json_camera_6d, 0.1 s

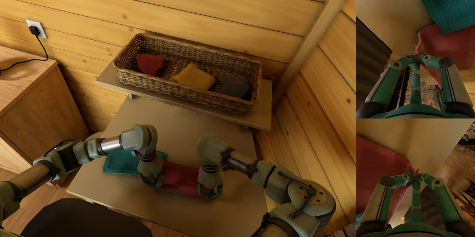R 123 283 779, 10 82 56, -21 57 -79, 1, tips 0 -13 145, 5 4 147, -3 4 144. L -86 250 804, 11 81 57, 21 -58 79, 1, tips 0 15 145, 4 -1 147, -6 -2 147. Base. Camera 874, 7 -61 -79
{"right": {"position": [0.123, 0.283, 0.779], "rotation": [0.972, 0.038, -0.231, -0.211, 0.570, -0.794], "gripper": 0.001, "thumb": [0.000, -0.013, 0.145], "index": [0.005, 0.004, 0.147], "middle": [-0.003, 0.004, 0.144]}, "left": {"position": [-0.086, 0.250, 0.804], "rotation": [-0.973, -0.034, 0.230, 0.206, -0.584, 0.785], "gripper": 0.001, "thumb": [0.000, 0.015, 0.145], "index": [0.004, -0.001, 0.147], "middle": [-0.006, -0.002, 0.147]}, "base": [0.000, 0.000, 0.000]}

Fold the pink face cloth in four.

{"right": {"position": [0.119, 0.298, 0.776], "rotation": [0.968, 0.018, -0.249, -0.217, 0.559, -0.801], "gripper": 0.044, "thumb": [0.000, 0.019, 0.122], "index": [-0.033, -0.019, 0.104], "middle": [0.029, -0.017, 0.109]}, "left": {"position": [-0.090, 0.265, 0.801], "rotation": [-0.971, -0.028, 0.238, 0.210, -0.582, 0.786], "gripper": 0.050, "thumb": [0.000, -0.017, 0.123], "index": [-0.037, 0.021, 0.101], "middle": [0.035, 0.019, 0.102]}, "base": [0.000, 0.000, 0.000]}
